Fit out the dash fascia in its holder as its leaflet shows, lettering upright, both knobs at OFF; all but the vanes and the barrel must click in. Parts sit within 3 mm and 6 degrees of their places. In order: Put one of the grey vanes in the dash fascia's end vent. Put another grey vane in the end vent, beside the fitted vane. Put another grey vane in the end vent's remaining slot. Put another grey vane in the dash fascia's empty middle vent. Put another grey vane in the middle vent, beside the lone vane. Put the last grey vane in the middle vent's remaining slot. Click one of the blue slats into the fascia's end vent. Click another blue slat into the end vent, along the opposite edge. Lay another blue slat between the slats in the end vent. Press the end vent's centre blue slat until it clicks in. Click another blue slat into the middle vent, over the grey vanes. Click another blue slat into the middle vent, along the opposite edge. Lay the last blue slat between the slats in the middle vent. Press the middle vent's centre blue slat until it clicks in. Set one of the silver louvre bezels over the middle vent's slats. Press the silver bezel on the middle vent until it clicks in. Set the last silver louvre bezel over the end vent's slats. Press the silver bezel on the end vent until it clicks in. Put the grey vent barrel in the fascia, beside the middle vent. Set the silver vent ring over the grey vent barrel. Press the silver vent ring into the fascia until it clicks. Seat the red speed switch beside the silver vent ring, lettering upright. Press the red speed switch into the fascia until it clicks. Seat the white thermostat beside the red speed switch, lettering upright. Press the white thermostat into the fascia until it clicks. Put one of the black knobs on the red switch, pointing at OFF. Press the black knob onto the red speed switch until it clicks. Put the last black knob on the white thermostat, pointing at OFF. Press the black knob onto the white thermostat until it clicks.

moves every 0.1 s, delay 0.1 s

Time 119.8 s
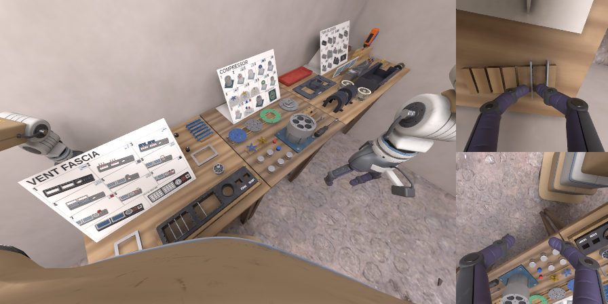C555 R580600294500600500400500499050t500466646i500533647e626520270 L350652328494600505435500424009t500513646i500488646e374550283

hold
hold
hold
hold
L502497498
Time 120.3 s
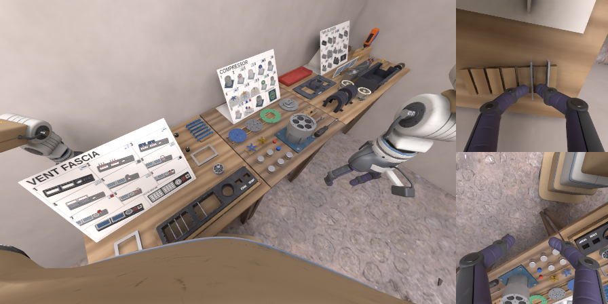C555 R580600294500600500400500499050t500466646i500533647e626520270 L350653328493600505435500424009t500513646i500488646e374551283

hold
hold
hold
L502504499
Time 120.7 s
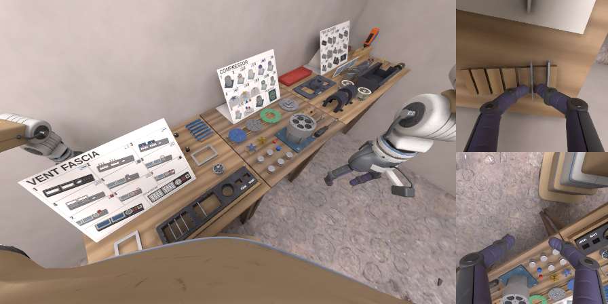C555 R580600294500600500400500499050t500466646i500533647e626520270 L350652328493600505435500424009t500513646i500488646e374550282

L502509499500501499500
L502510499
L501507499
L501503499
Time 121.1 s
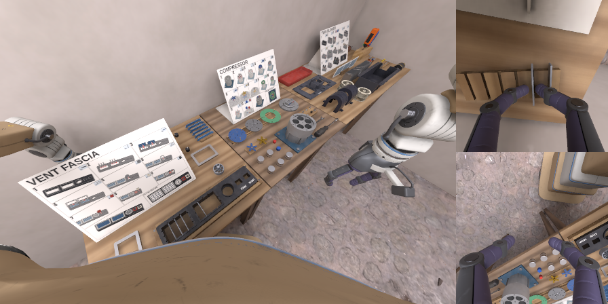C555 R580600294500600500400500499050t500466646i500533647e626520270 L350656328494600505434500425009t500513646i500488646e375553284

hold
Li500499501
hold
Lt500501501
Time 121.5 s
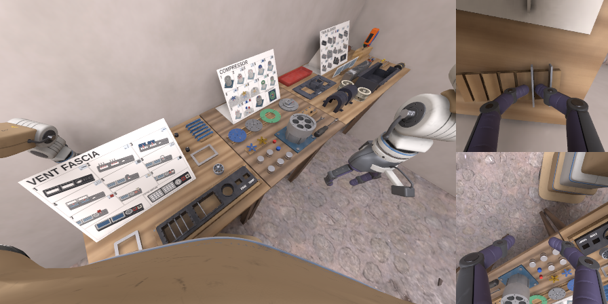C555 R580600294500600500400500499050t500466646i500533647e625520271 L350657328494600505434500425008t500513646i500488646e376554284

Lt500496501i500504501
Li500504500
Lt500495500i500505500
Lt500494499i500506499
L502500499t500493497i500509496
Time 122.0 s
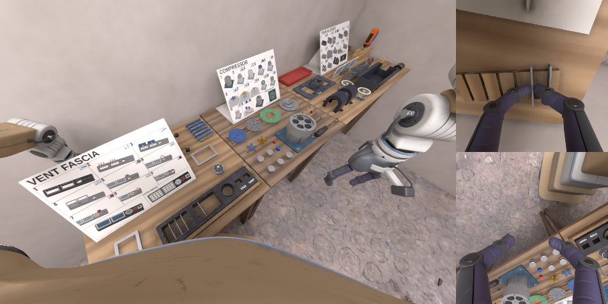C555 R580600294500600500400500499050t500466646i500533647e625520271 L350657328494600505434500424001t500510647i500492647e376554284

L502493500t500488494i500517491
L502482499500500499500t500484491i500523486
L502466500498500497500t500485492i500522487
L504453501496500496500i500522488
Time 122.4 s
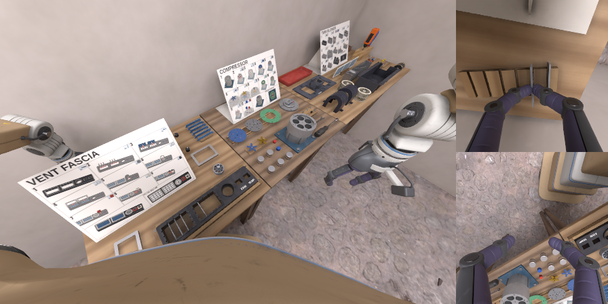C555 R580600294500600500400500499050t500466646i500533647e626520270 L351652328495600505434500425000t500507645i500494646e375552283

L509445506496501496500
L515443510
L520442513498502499500
L521443514e510470512
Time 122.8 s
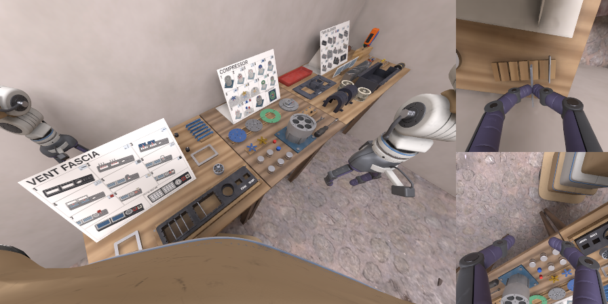C555 R580600294500600500400500499050t500466646i500533647e626520270 L354631332499600501434500425000t500507645i500494646e374541284

L522443515499502500500e515470514
L523443514499502500500e517470514
L528445509499506500500e515470510
L533449502499511500500e509469500
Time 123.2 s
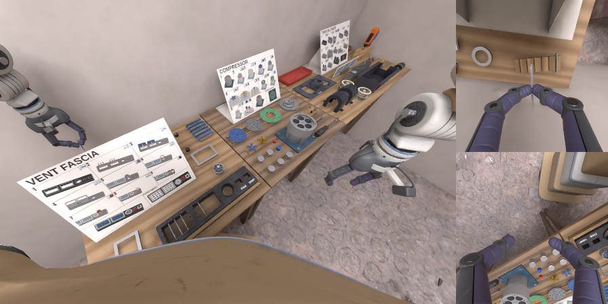C555 R580600294500600500400500499050t500466646i500533647e626520270 L363608338499600500431500428000t500507645i500494646e377528287

L540455493500518500500e503466492
L545461485499523499500e501468487
L549464480499526499500e502469486
L549466480499526500500e506471489
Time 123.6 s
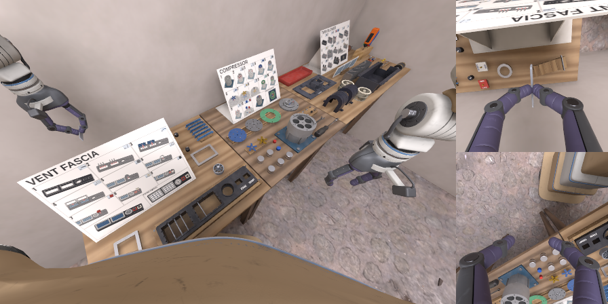C555 R580600294500600500400500499050t500466646i500533647e625520270 L379590335499600501414500449000t500507645i500494646e377515283

L549468480499527500500e509472491
L549471480499528499500e511475494
L545485481499530499500e509484498
L541502482499531499500
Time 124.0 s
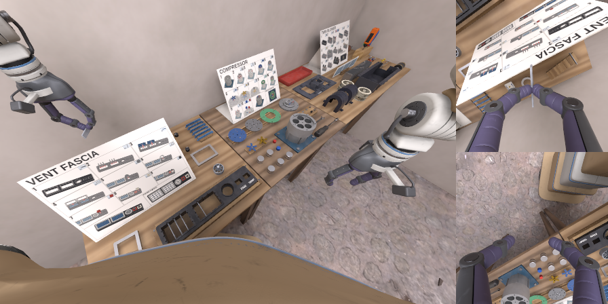C555 R580600294500600500400500499050t500466646i500533647e625520270 L399578328499600501401499485000t500507645i500494646e379503278

L537517484499532499500
L534524486499532499500
L534527487499533499500
L534528486499533499500
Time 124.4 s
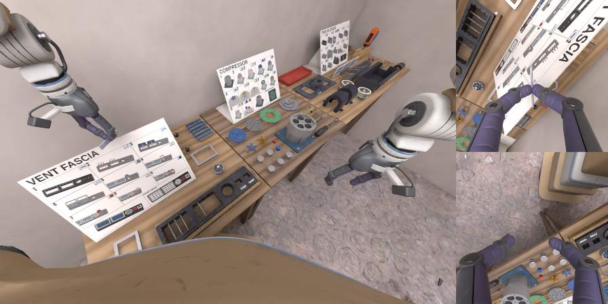C555 R580600294500600500400500499050t500466646i500533647e625520270 L414586322499600501405499530000t500507645i500494646e381503280

L533528486500532499500e514505517
L533528486500532499500
L533527486500532499500
L532527486500532499500
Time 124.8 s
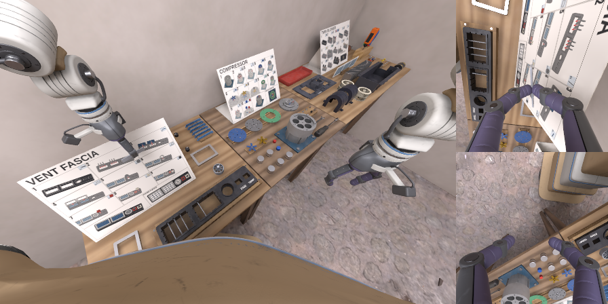C555 R580600294500600500400500499050t500466646i500533647e625520270 L427598317499600500428499570000t500507645i500494646e386505287

L533527486500533499500
L533527486500533499500
L533527485500532498500
L534527484500532498500
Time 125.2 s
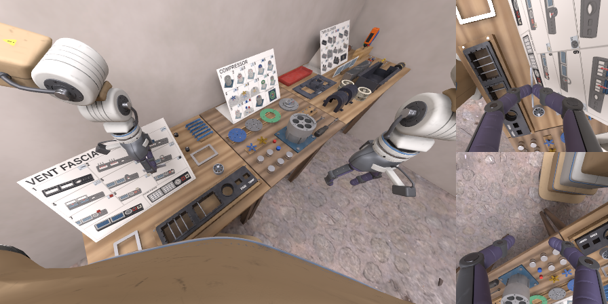C555 R580600294500600500400500499050t500466646i500533647e625520270 L441610311499600500468500595000t500507645i500494646e396509296

L534527483500532497500
L534527483499532497500
L534528483499532498500
L534527484500531498500
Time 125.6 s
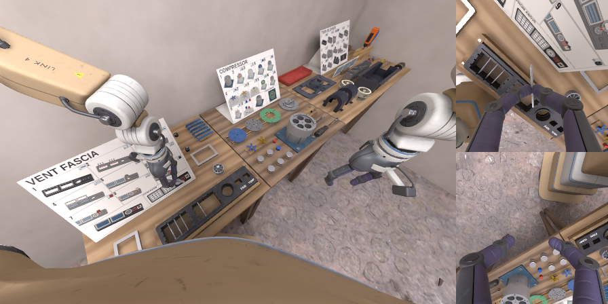C555 R580600294500600500400500499050t500466646i500533647e625520270 L455622305502600498513502599000t500507645i500494646e409517305

L534527483500532497500
L533526484500531497500
L532526484500531497500e538522505
L530525485500529497500e537520502
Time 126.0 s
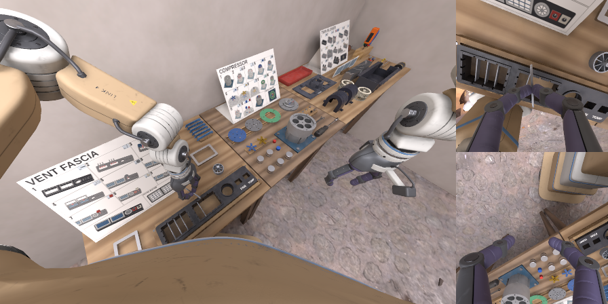C555 R580600294500600500400500499050t500466646i500533647e625520270 L469633298503600496556502583000t500507645i500494646e424527310

L524523488500523498500e528520501
Re500500501 L517521491500517499500e518523500
L509518494500510499500e507524500
L502514497e499518500
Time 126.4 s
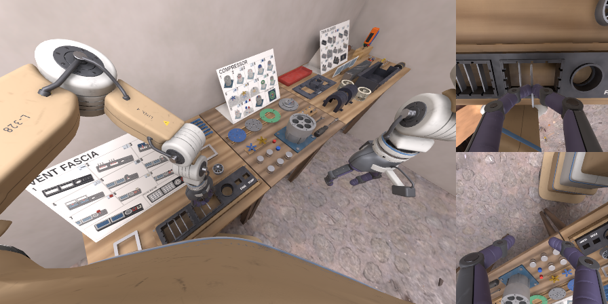C555 R580600294500600500400500499050t500466646i500533647e625520270 L479643294503600494579501561000t500507645i500494646e437536310

L499508499e497511500
hold
hold
hold
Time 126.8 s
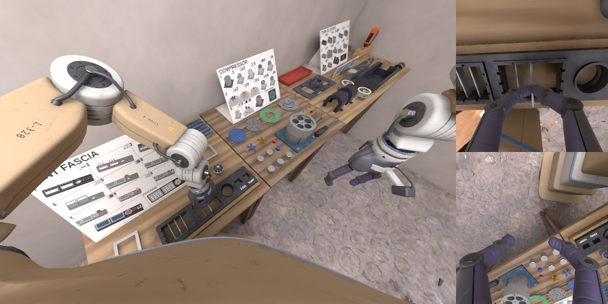C555 R580600294500600500400500499050t500466646i500533647e625520270 L479647294504600494580501561000t500507645i500494646e437541310

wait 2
L498499500
L497499500
hold
L498499499
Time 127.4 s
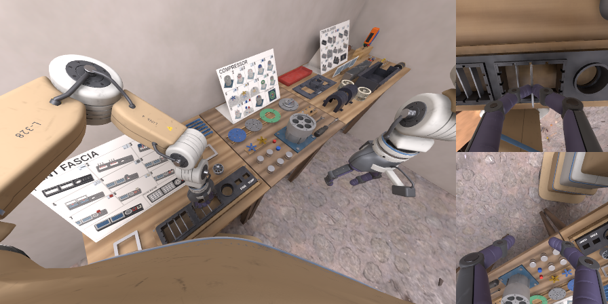C555 R580600294500600500400500499050t500466646i500533647e625520270 L479647294504600494579500561000t500507645i500494646e437541310

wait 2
L499500499499500501500
L499501499497500502500
L499501499498500502500
L499501499
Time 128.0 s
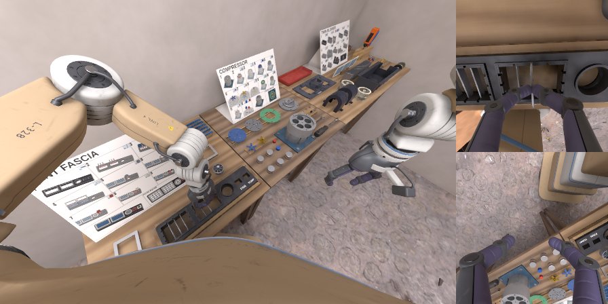C555 R580600294500600500400500499050t500466646i500533647e625520270 L479647294502600492579503561000t500507645i500494646e437542310

L499502499
L499502499
hold
hold
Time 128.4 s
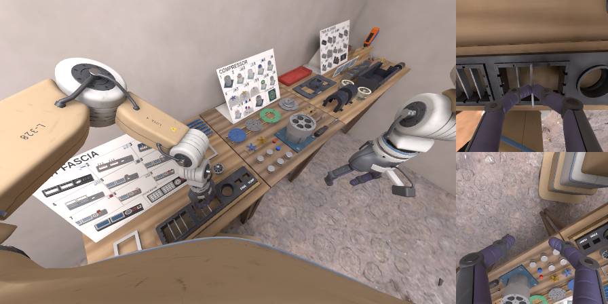C555 R580600294500600500400500499050t500466646i500533647e625520270 L478648294502600492579504561000t500507645i500494646e438543310

hold
L499505499t500493497i500512495
L499511499t500499500i500501500
L499512499t500502500i500498500e497515499
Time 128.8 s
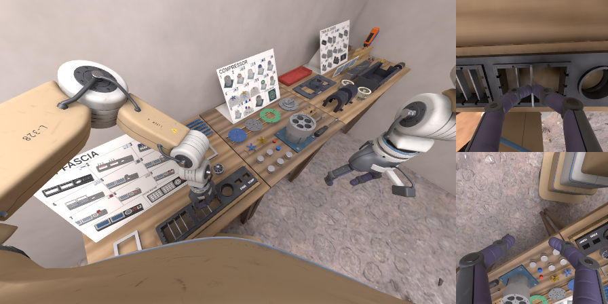C555 R580600294500600500400500499050t500466646i500533647e625520270 L478650294502600492579504561000t500508646i500493646e438543310

L499510499t500504500i500496500e495515499
Li500497499e497510499
L498501499
Li500498500
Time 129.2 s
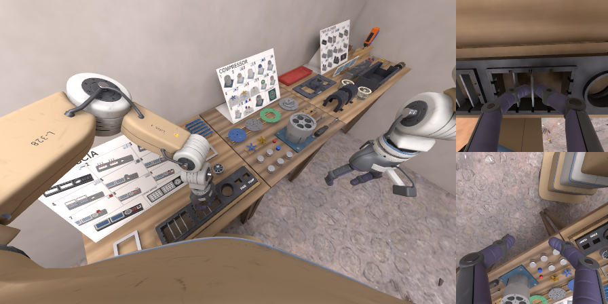C555 R580600294500600500400500499050t500466646i500533647e625520270 L479653294502600492579504561005t500512646i500490646e437548310

Lt500501500
hold
Li500499501
hold
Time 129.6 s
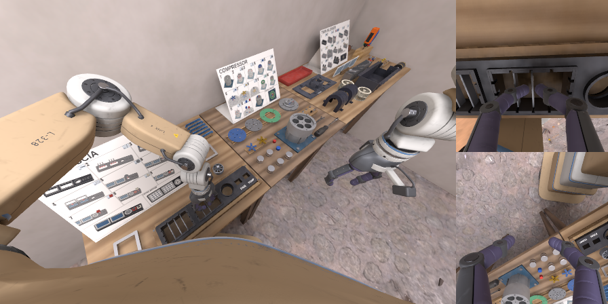C555 R580600294500600500400500499050t500466646i500533647e625520270 L478654294502600492579504561008t500513646i500488646e437549310

L499498499
L499490499502500501500i500499500
L499479499504499501500
L494467500505494501500
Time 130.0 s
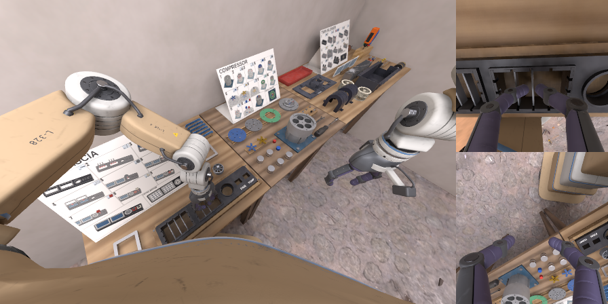C555 R580600294500600500400500499050t500466646i500533647e625520270 L478651294501600494579503561009t500513646i500488647e437548310

L486461503505487502500
L477464507504478502500
L470469510502471501500
L467473511500468500500
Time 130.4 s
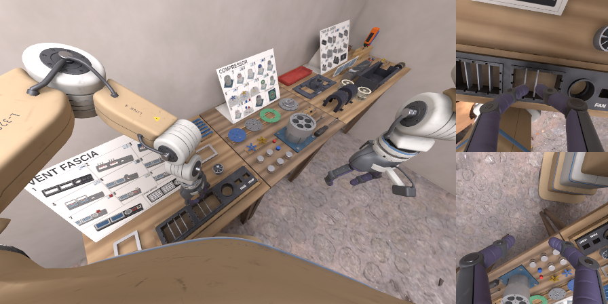C555 R580600294500600500400500499050t500466646i500533647e625520270 L472637297500600500563500578009t500513646i500487647e432537311

L466473511499466500500
L466474511499466500500e462479492
L468475511500467501500
L467474511500467501500
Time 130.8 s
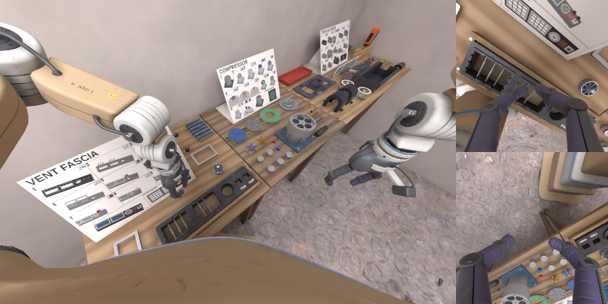C555 R580600294500600500400500499050t500466646i500533647e625520270 L458626302500600500520500598009t500513646i500487647e416529309

L466473511500467500500
L466473511500467500500
L466474511499467500500
L467474511499467501500
